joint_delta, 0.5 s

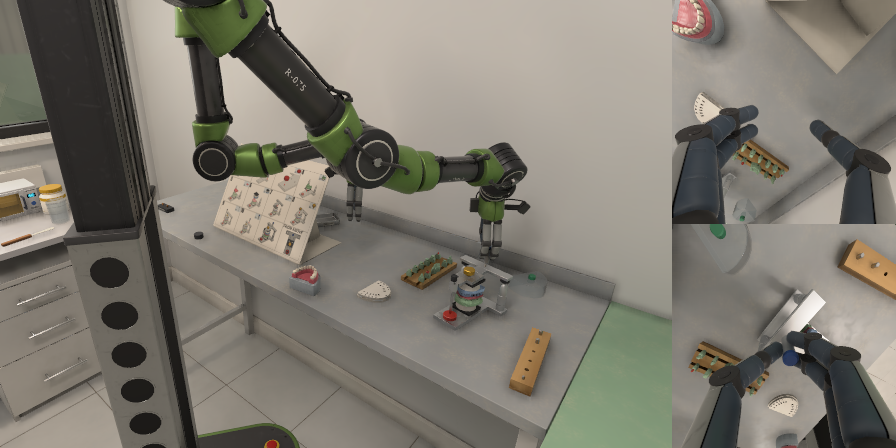R joints -12 36 49 31 -67 113, 687 -56 144, 1 -9 -100, -33 -94 9, 1, tips 0 -9 145, 12 11 147, -12 7 146. L joints -11 -6 110 -40 -95 -105, 440 224 161, 0 0 -100, 34 94 0, 56, tips 0 37 146, 12 -36 146, -12 -36 147. Torso joints 826. Base. Camera 111 -877 639, 22 88 -41, 97 -24 0

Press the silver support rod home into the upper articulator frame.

R499500485501516491499t500505498i500493497m500498499 L500500500500500500501t500500500i500499500m500500500 B500500500
